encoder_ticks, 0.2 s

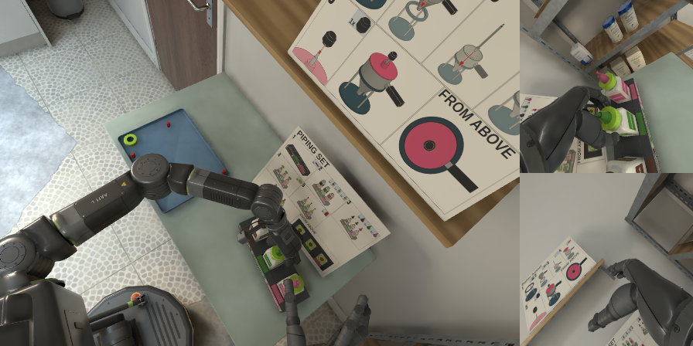R joints 69 -1 -2 121 11 -80 84, 530 -122 553, 63 77 11, 73 -63 26, 96, tips 15 -12 123, 21 106 124, 4 106 125, -13 107 122, -28 104 102. L joints 93 18 -79 63 100 -65 -29, 605 11 148, 0 1 -100, -33 94 1, 54, tips 15 -12 125, 24 -81 126, 6 -81 126, -10 -41 59, -22 -40 53. Torso joints 237. Base. Camera 359 -83 1067, 30 34 -89, 88 -45 13
2836,2034,2022,3425,2177,1136,3008,96,15,-12,123,21,106,124,4,106,125,-13,107,122,-28,104,102,3107,2258,1146,2770,3189,1306,1716,54,15,-12,125,24,-81,126,6,-81,126,-10,-41,59,-22,-40,53,237,0,0,2048

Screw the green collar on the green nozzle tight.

2838,2034,2022,3424,2176,1135,3008,96,15,-12,123,21,106,124,4,106,125,-13,107,122,-28,104,102,3155,2298,1056,2913,3019,1398,2145,53,15,-13,125,23,-81,126,6,-81,126,-10,-41,61,-21,-39,58,237,0,0,2048
